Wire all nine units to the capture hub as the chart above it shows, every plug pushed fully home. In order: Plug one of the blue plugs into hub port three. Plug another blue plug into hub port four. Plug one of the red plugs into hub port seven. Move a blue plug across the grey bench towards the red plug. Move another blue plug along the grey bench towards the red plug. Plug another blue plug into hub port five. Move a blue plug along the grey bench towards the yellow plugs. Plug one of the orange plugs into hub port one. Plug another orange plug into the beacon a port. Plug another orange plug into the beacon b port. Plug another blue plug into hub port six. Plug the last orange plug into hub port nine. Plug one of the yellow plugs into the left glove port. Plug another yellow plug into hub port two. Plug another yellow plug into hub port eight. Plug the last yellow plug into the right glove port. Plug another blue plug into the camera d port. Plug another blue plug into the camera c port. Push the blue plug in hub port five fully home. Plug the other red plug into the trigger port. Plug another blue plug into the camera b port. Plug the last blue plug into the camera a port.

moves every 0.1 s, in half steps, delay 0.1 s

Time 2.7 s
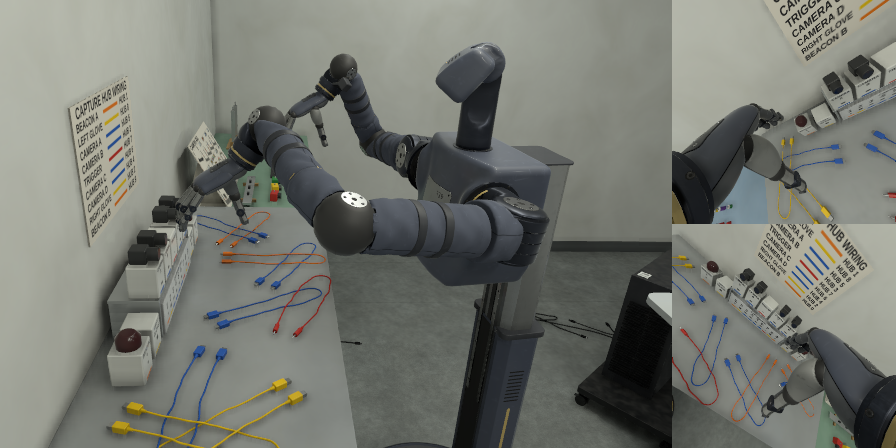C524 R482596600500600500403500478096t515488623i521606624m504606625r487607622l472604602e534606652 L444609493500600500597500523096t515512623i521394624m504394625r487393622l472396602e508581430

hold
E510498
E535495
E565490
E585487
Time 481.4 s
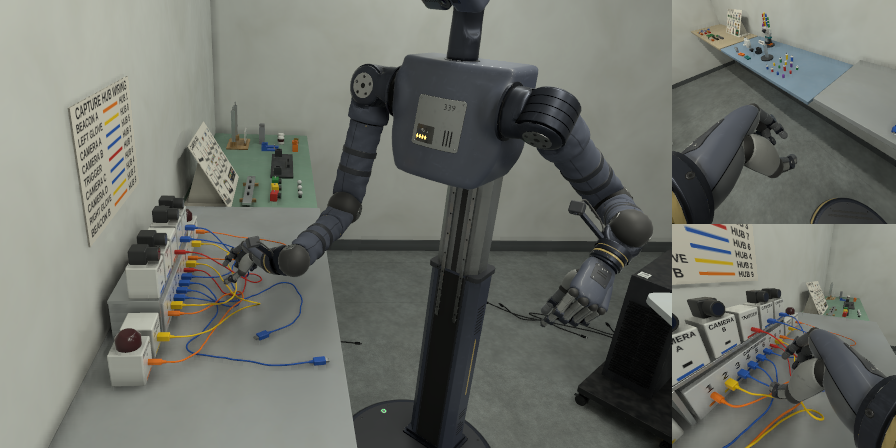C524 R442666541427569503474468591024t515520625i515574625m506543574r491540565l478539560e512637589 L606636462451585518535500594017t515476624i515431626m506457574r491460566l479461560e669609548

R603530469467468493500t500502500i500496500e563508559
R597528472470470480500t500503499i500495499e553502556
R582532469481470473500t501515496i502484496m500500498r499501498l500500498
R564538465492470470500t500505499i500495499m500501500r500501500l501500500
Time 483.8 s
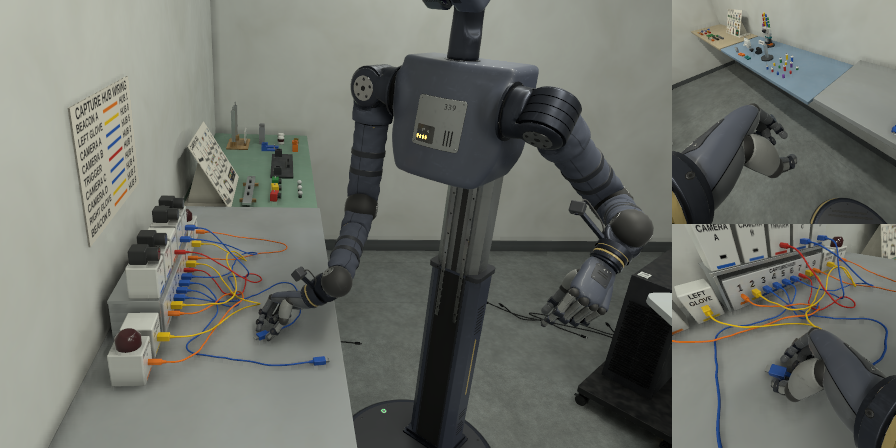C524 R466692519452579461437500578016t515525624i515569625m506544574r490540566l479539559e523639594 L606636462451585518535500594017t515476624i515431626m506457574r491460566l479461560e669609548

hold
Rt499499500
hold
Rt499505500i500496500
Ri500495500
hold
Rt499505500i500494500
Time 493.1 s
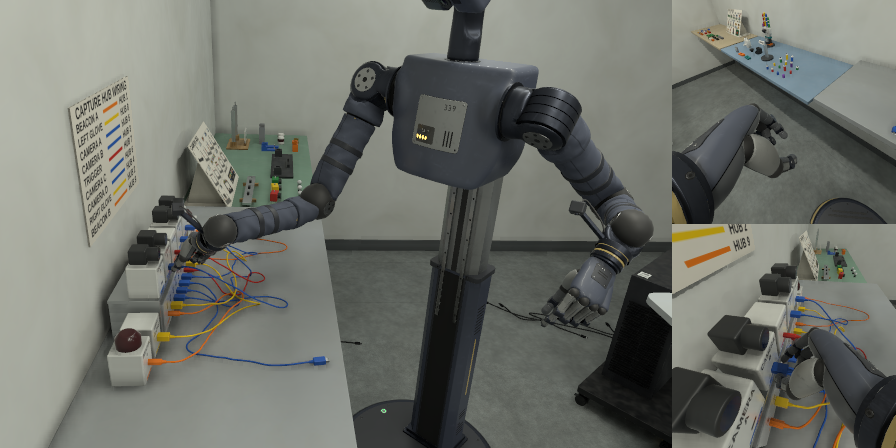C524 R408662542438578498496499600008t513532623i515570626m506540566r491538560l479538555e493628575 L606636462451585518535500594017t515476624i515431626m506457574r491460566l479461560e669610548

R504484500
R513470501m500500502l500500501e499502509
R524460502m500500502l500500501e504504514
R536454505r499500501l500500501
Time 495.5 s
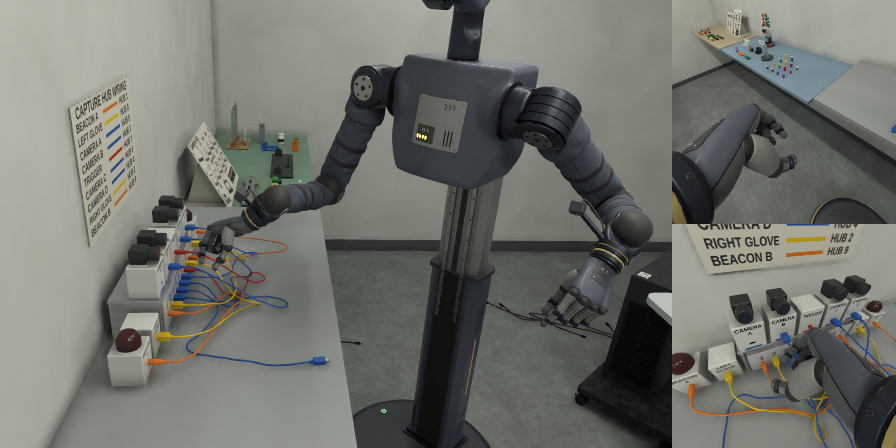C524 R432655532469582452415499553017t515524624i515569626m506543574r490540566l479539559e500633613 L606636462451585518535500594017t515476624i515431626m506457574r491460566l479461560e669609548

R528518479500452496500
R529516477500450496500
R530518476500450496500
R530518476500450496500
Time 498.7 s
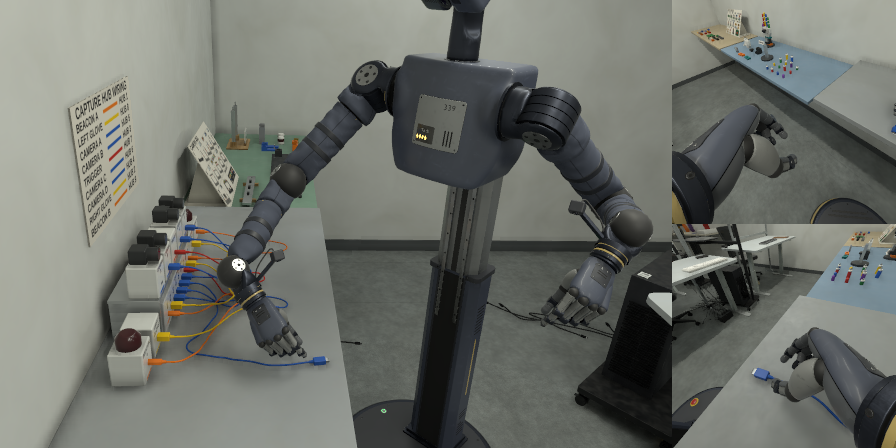C524 R489683492560579516527500404017t515524624i515569626m506543574r490540566l479539559e474616576 L606636462451585518535500594017t515476624i515431626m506457574r491460566l479461560e669610548

R526506510500506504500
R532510513498512508500
R529514514499516511500
R525516512499516511500
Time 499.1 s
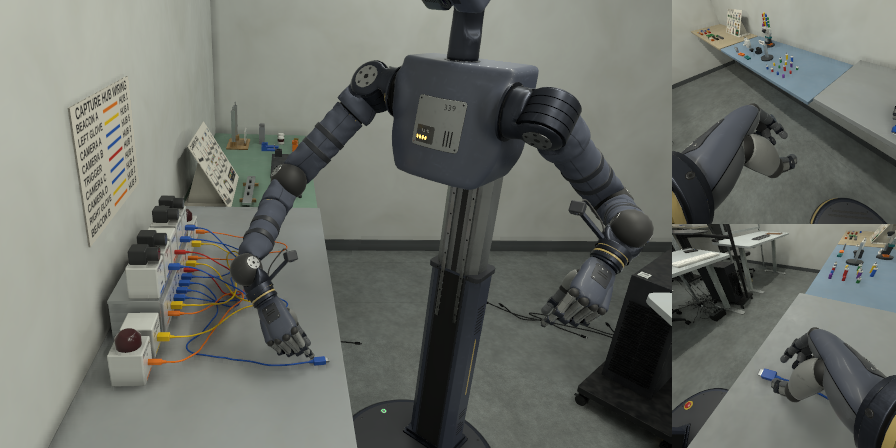C524 R494685494557582512520501402017t515524624i515569626m506543574r490540566l479539559e474617582 L606636462451585518535500594017t515476624i515431626m506457574r491460566l479461560e669610548

R519516506498514508500e498502531
R513518505
R508518502499502502500
R503516502
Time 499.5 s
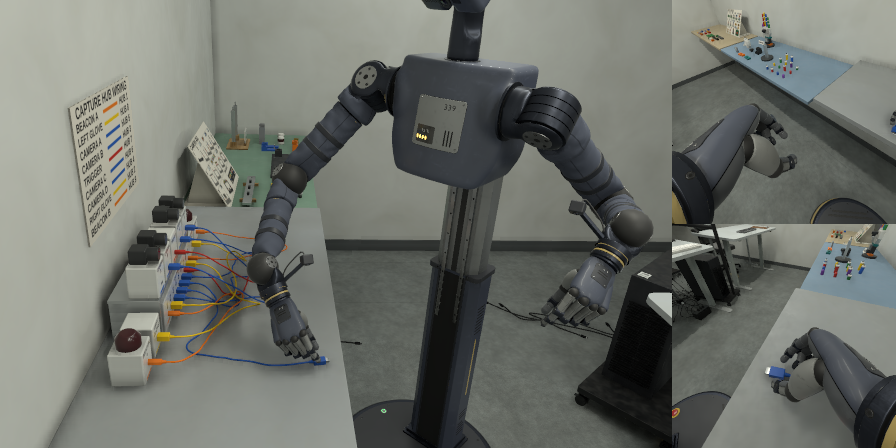C524 R498689496553584507512501401017t515524624i515569626m506543574r490540566l479539559e474619589 L606636462451585518535500594017t515476624i515431626m506457574r491460566l479461560e669610548

R502512501
R500508500
R500504500
R500502500
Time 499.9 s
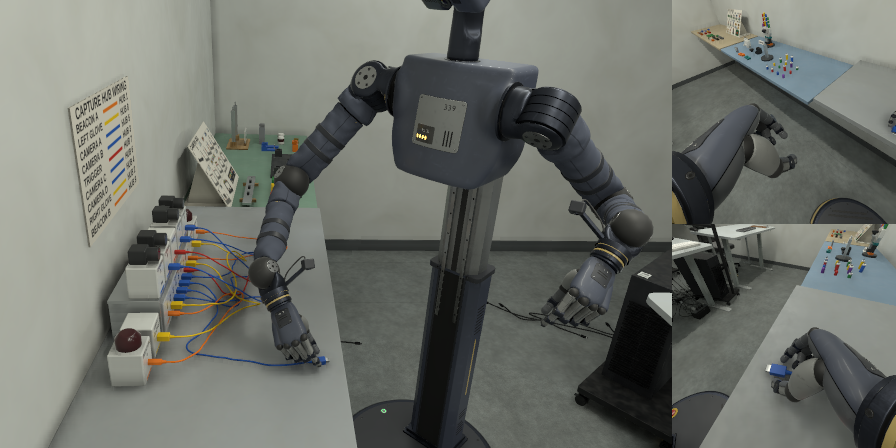C524 R498691496553585507512500401017t515524624i515569626m506543574r490540566l479539559e475620588 L606636462451585518535500594017t515476624i515431626m506457574r491460566l479461560e669610548

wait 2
Rt500505500i500495500
Rt500506500i500494500
Ri500494500
Rt500505500i500493500
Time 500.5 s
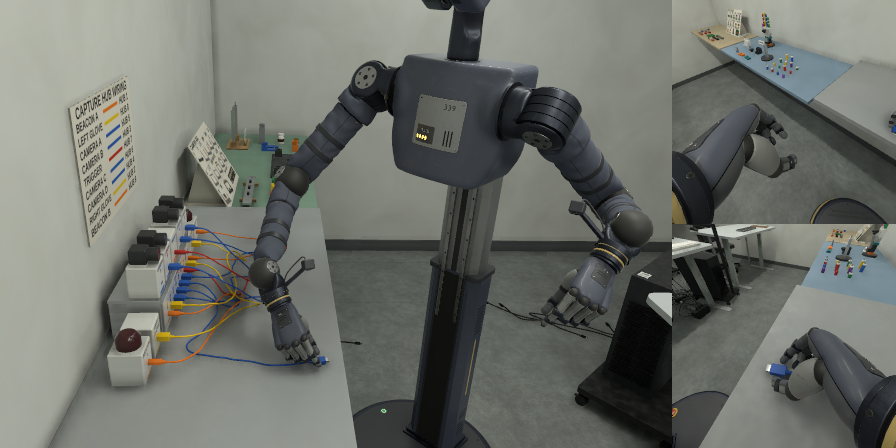C524 R498691496553585507512500401012t515528624i515566626m506543574r490540566l479539559e475620588 L606636462451585518535500594017t515476624i515431626m506457574r491460566l479461560e669610548

Rt500504500i500493500
Rt500504500i501493500
Rt501508498i502490497
Rt503524491i505476489m500500497r500501498l500500498
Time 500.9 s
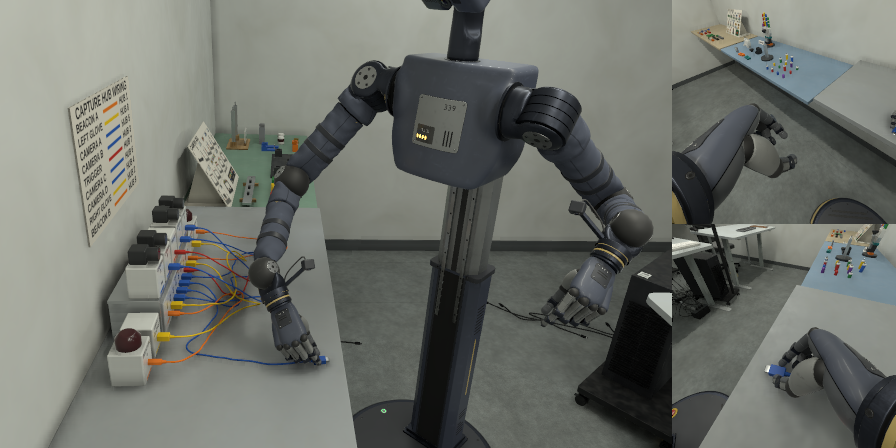C524 R498691496553585507512500401006t515531625i515560627m506543574r490540566l479539559e475620588 L606636462451585518535500594017t515476624i515431626m506457574r491460566l479461560e669610548

Rt505538481i508464478r500500497
Rt506541478i509462476m500500497l501500497
Rt504534481i507469480m500500497r500500497
Rt504535480i507468479m500500497r500500497l501501498
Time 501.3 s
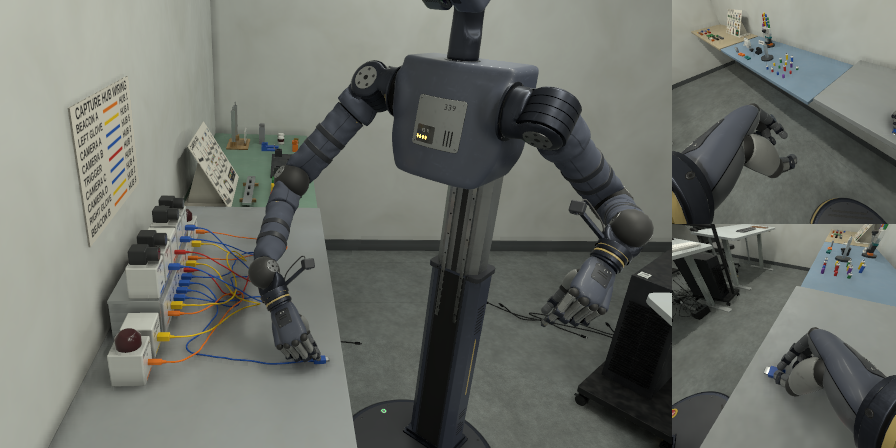C524 R498691496553585507512500401000t516537623i517552624m506544571r490540563l478539557e475620588 L606636462451585518535500594017t515476624i515431626m506457574r491460566l479461560e669610548

Rt504536479i507467478m500500497l501501498
Ri507467478m500500497r500500497l500500498
Rm500500497l500500498
hold
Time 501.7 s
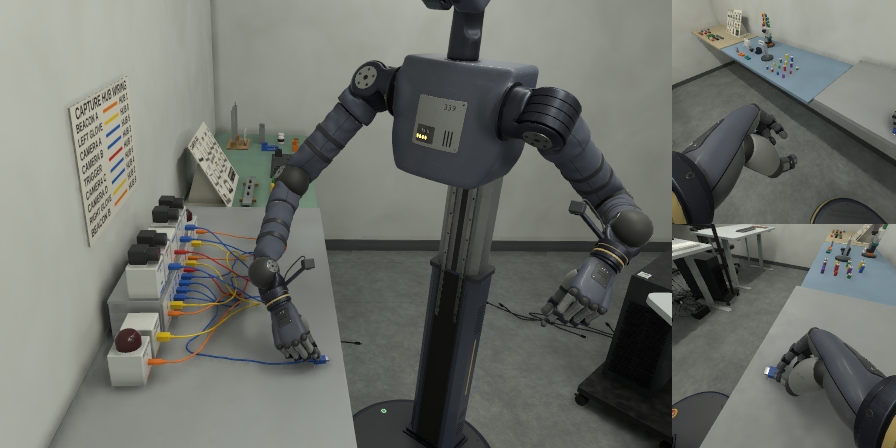C524 R498691496553585507512500401000t516538623i517552624m506544568r490540561l479540555e475620588 L606636462451585518535500594017t515476624i515431626m506457574r491460566l479461560e669610548

Rm500500497r500501498l500501498
hold
hold
Rm500501498r500501498l500501498
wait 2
Rr500502499
hold
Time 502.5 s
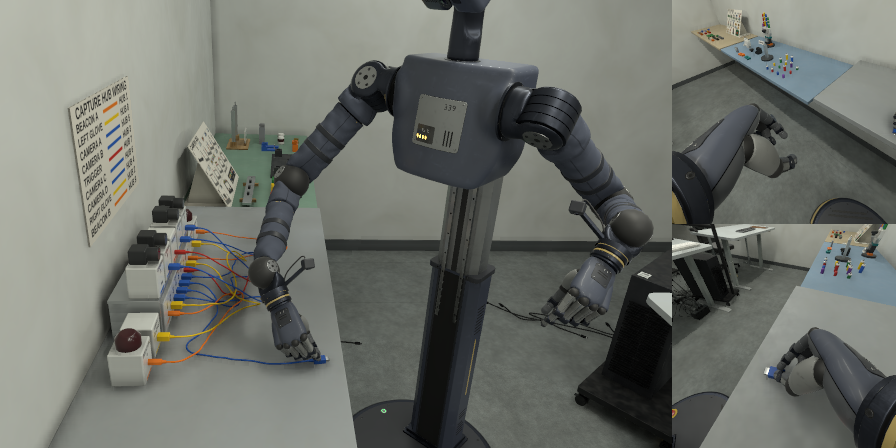C524 R498691496553585506512500401000t516537623i517552624m506545563r490543556l478542550e475620588 L606636462451585518535500594017t515476624i515431626m506457574r491460566l479461560e669610548

hold
Rm499495501r500496502l502497503
hold
Rr500496502
Rr500498501l501499502
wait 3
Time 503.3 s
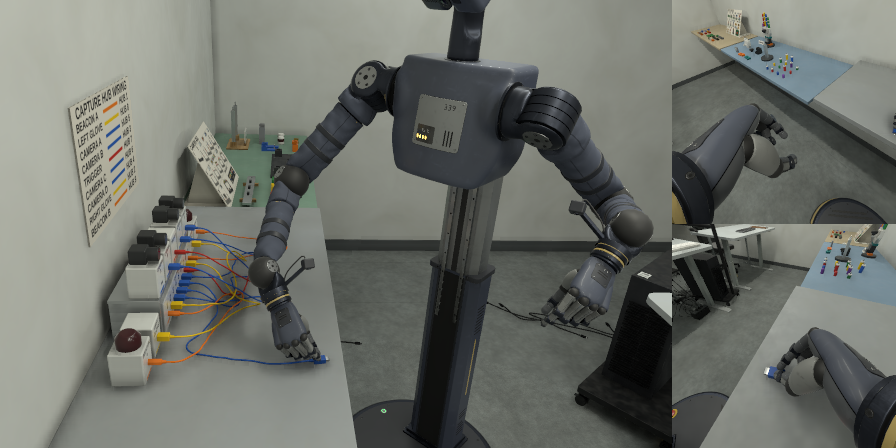C524 R498691496553585506512500401000t516537623i517552624m505540564r491538559l480538554e475620588 L606636462451585518535500594017t515476624i515431626m506457574r491460566l479461560e669610548

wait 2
Rt502520492i503482491l500499500
Rt500501500i500500499l500500501
Rt500498500i500502500l500501500
Rt500497500i500503500l500501500
Rt500495500i500504501
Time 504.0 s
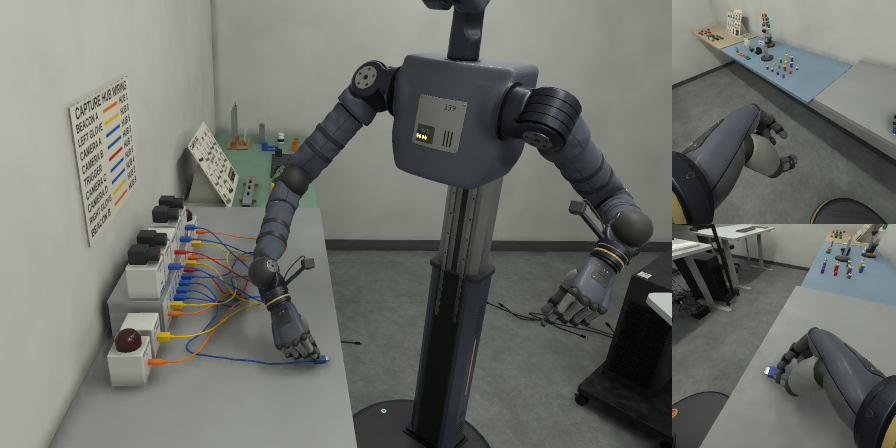C524 R498691496553585507512500401000t516537623i517553624m505540564r491538559l479538554e475620588 L606636462451585518535500594017t515476624i515431626m506457574r491460566l479461560e669610548

Rt499490500i499510501m500500502r500500501l500500501
Rt498486501i497517501m501502505r500501505l500500503
Rt497486501i497516501m501501505
Rt498490502i499507501m501503506r500501503l500500503
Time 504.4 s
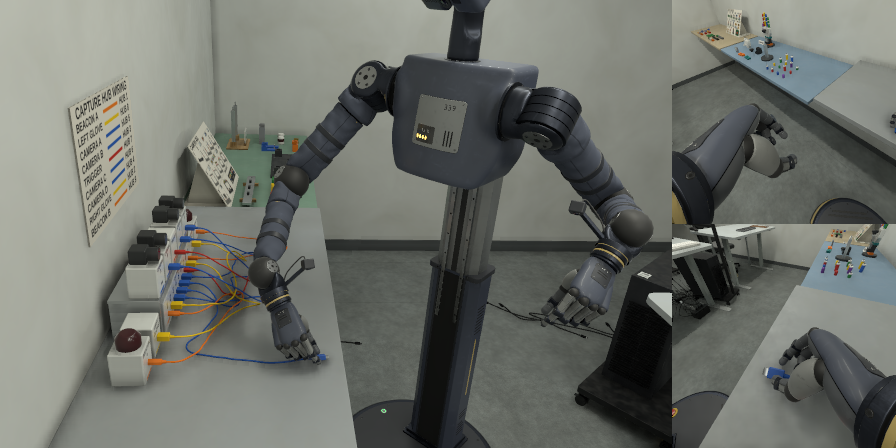C524 R498691496553585507512500401012t516526623i516566625m506541567r491538561l479539556e475620588 L606636462451585518535500594017t515476624i515431626m506457574r491460566l479461560e669610548

Ri500500501m500502505r500501501l500500503
Rt500502500m500502504r500501501l500500502
Rt501505500m500500502
R500496500m500500502r500501501
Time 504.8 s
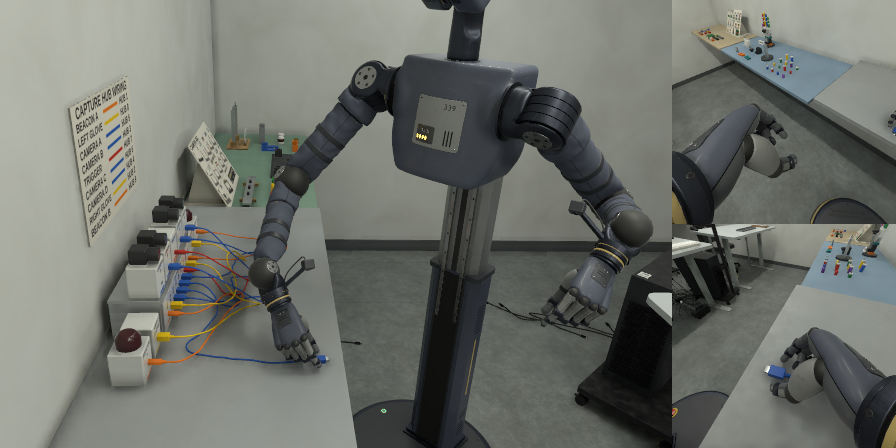C524 R498691496553585507512500401021t515521625i515569626m506543572r491539564l478539559e475620588 L606636462451585518535500594017t515476624i515431626m506457574r491460566l479461560e669610548

R500492500t500503500r499501501
R496482500m500501501r499501501
R491472500r500500502
R483470497r500500501
